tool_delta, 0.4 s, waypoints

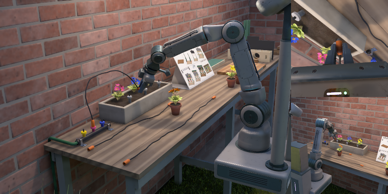R -44 516 1693, -41 85 34, 8 40 -91, 15. Base. Camera 681, -1 31 95, 100 4 0

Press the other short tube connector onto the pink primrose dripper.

R479484504503483541485 B500500500
